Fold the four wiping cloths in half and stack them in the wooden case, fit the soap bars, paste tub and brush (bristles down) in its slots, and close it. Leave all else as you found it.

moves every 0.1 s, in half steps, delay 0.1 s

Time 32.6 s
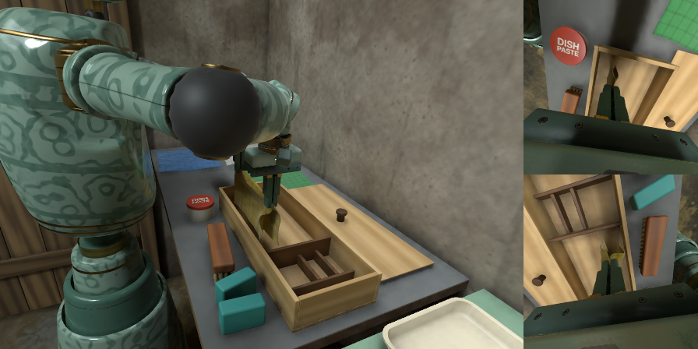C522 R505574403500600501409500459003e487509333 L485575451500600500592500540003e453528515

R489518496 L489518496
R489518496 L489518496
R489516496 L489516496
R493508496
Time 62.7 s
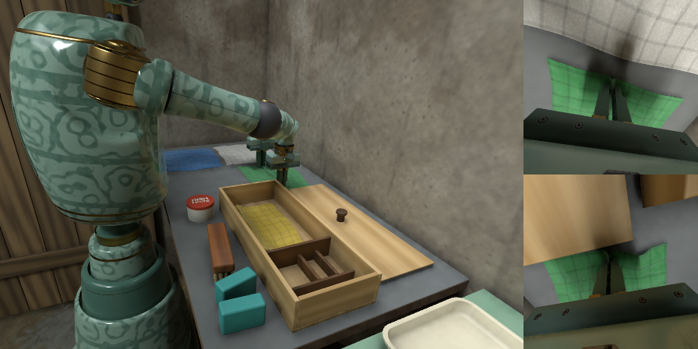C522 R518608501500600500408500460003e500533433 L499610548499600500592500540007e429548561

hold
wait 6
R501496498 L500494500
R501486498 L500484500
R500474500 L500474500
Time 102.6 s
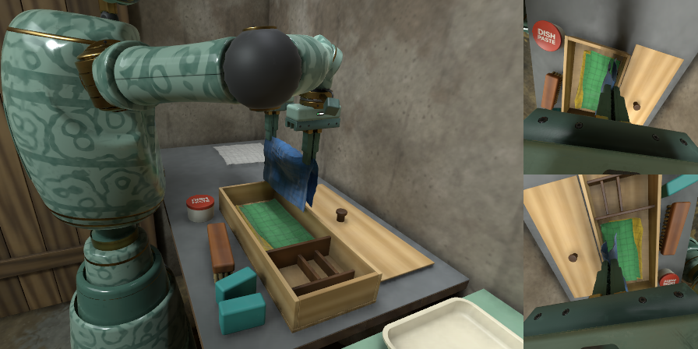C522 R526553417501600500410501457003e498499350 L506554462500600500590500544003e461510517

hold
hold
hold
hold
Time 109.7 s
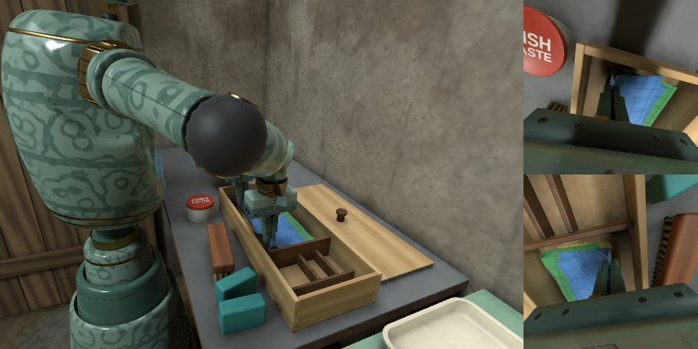C522 R505598406501600500410501457003e489517340 L486600450500600500590500543003e455541515

R491502495 L492502498
L495502497
R497500498
hold
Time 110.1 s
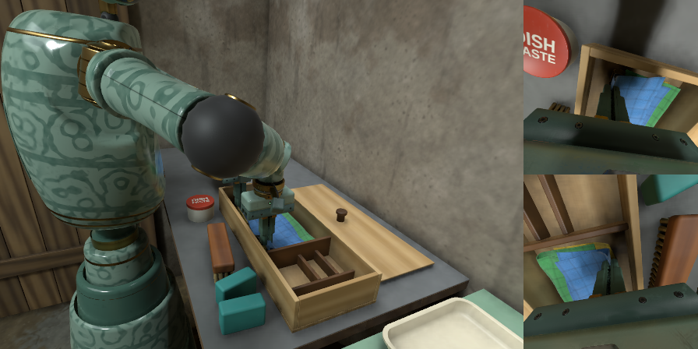C522 R504599405501600500410501457003e488517339 L485600449500600500590500543003e454542515

hold
R499498502500500500511 L499498502500500500511
hold
L498498499
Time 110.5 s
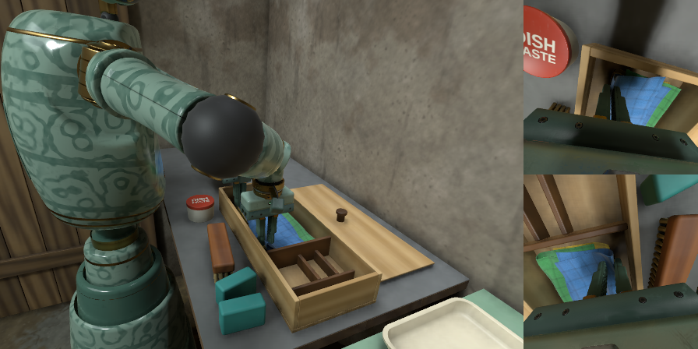C522 R504599405501600500410501457014e488517339 L485600450500600500590500543014e454542515

hold
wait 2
R498498499 L497498501
L496498500
R498496499 L496496500
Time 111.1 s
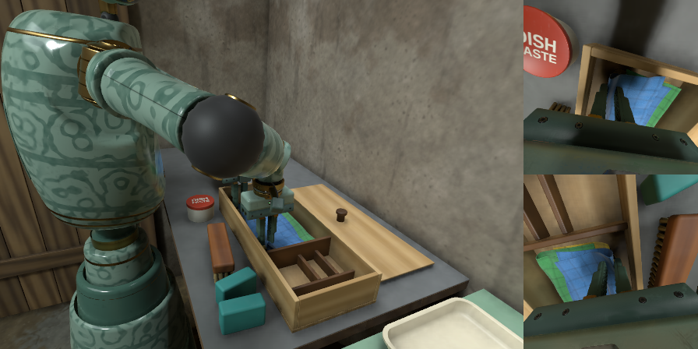C522 R504599405501600500410501457014e488517339 L485600449500600500590500543014e454541515

L498496499
R500492500 L500492500
R500484500 L500484500
R497476501 L498476499
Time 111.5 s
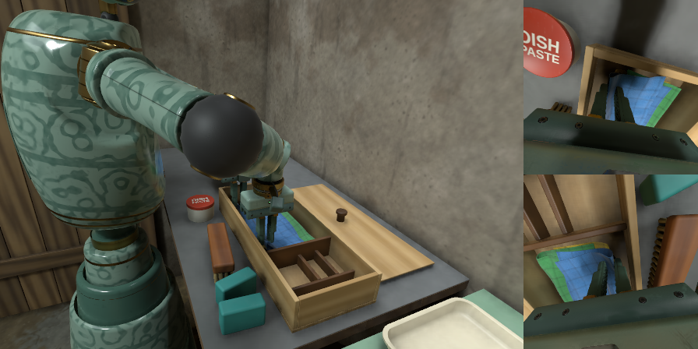C522 R504598405501600500410501457014e488517338 L484599449500600500590500543014e455541515

R497470501 L497470501
R500464500 L497466501
R503464502 L502464501
R505466503 L506464501
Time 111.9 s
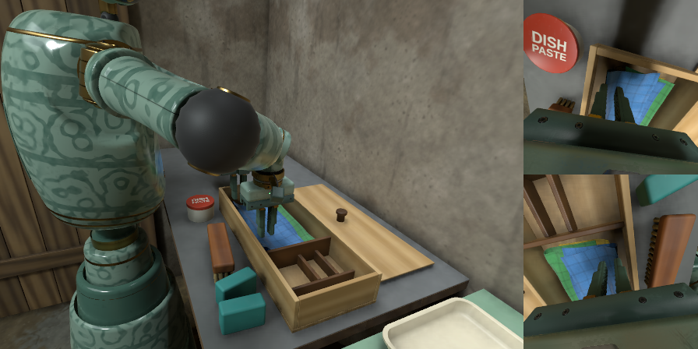C522 R504592405501600500410501457014e487515337 L484593449500600500590500543014e456537516

R509466505e503482499 L510464503
R513466505 L510466506
R517466507 L514466508
R517468507 L517466507
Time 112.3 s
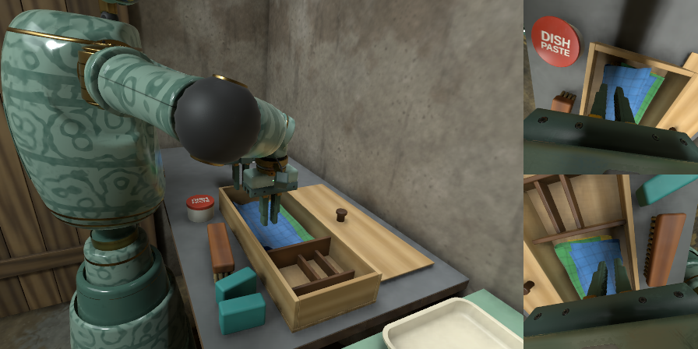C522 R506585406501600500410501457014e487512337 L486586450500600500590500543014e458532516

R517468507 L517470507
R517472507 L517472507
R516474509 L515474506
R512480507 L513478505
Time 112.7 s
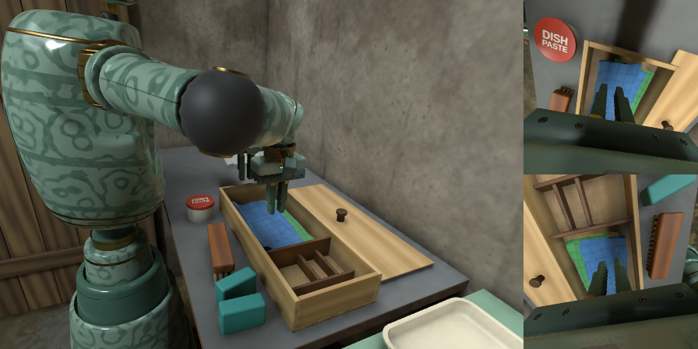C522 R509578407501600500410501457014e489510338 L490580452500600500590500543014e459527517

R507488504 L507488504
R502494501
hold
hold
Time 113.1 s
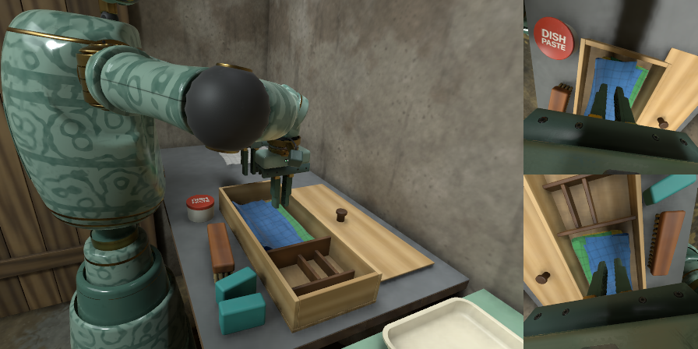C522 R511575408501600500410501457014e489509339 L491577452500600500590500543014e460525517

hold
hold
R498502499
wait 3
B501503504
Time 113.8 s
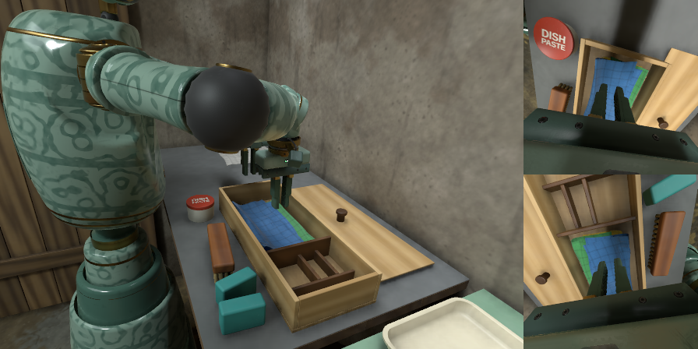C522 R511576408501600500410501457014e489509339 L491577452500600500590500543014e460525517

B505512518
B509525536
R499498509500500500500 B513537552
B515544561
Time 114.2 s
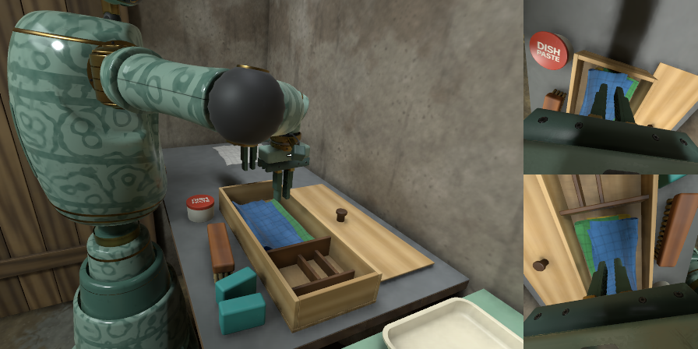C522 R513576423501600500413501451014e494509349 L490577466500600501587500549014e456525525

B515545563
B513540556
R499498495 B511531543
B507519526
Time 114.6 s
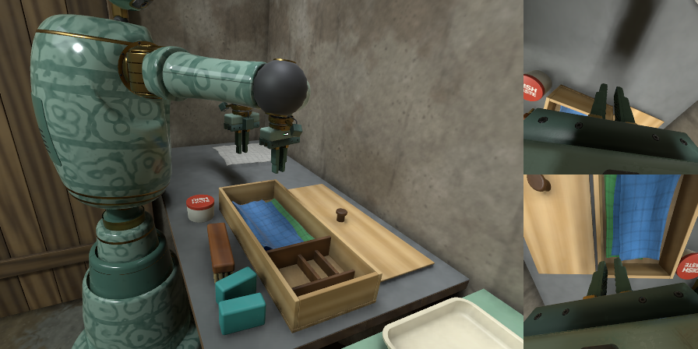C522 R512576463501600500422501437014e506509387 L482577502500600500577500563014e438525554

hold
hold
hold
hold
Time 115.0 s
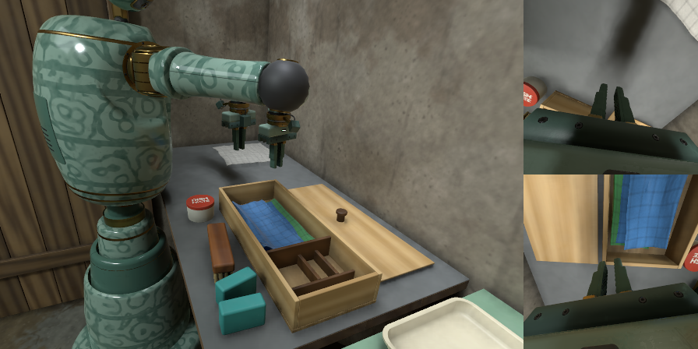C522 R511576469501600500424501435014e508509397 L480577506500600500576500565014e432525561

hold
hold
hold
R498500511500502500536 L500500512500502500536
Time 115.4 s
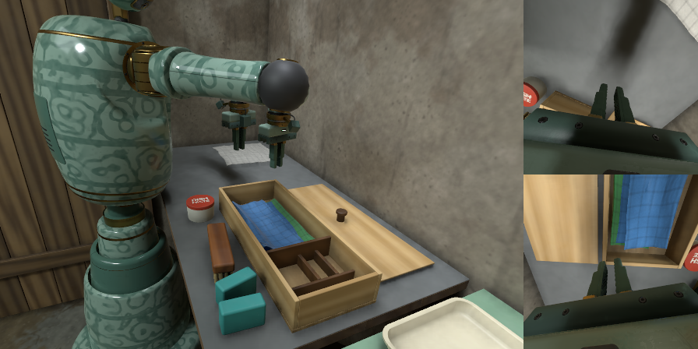C522 R511576469501600500424501435014e508509397 L480577507500600500576500565014e432525561

R497500526 L501500526
R496500535502504501500 L501500538502504501500
R497500537502504501500 L502500540502504501500
R496500539502506501500 L503500543502504501500
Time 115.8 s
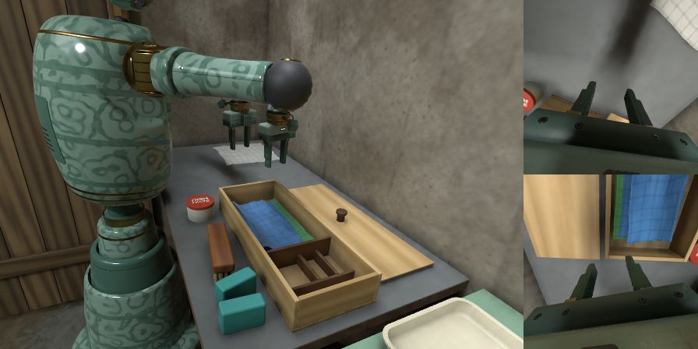C522 R511576474500600501423501436050e510509401 L481577513499600501577500564050e431525563

R494500545502506501500 L502500548502504501500
R494502550503506502500 L502500552502506501500
R493504552 L502502557502506501500
R492504553503506499500 L501504558503506499500
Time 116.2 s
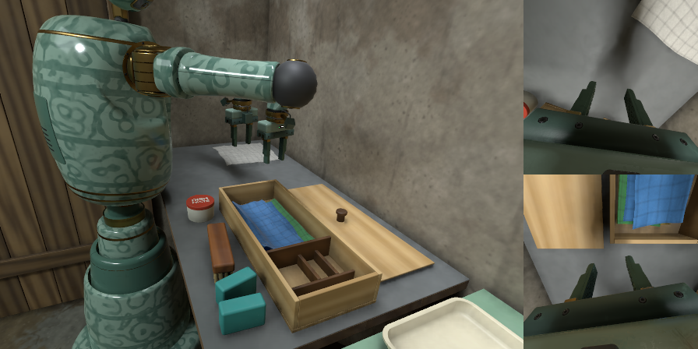C522 R510576484499600502420501440050e514510409 L481577523499600502579500561050e428525568

R493504556503508499500 L500504560504506500500
R492504558503508502500 L500504563503506502500
R491506559503506502500 L501506566502506501500
R490508561503506502500 L498508566502508501500
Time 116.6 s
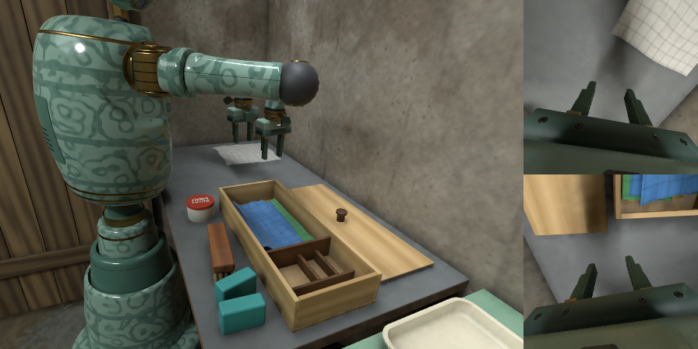C522 R508578496498600504417501444050e517510421 L481578536498600504582500557050e424526574

R491508564503508502500 L497508568503508502500e475514523
R491508564503508502500 L499506569504508500500
R491508564504508500500 L498508571504506500500
R488508565504508500500 L498508571503506499500
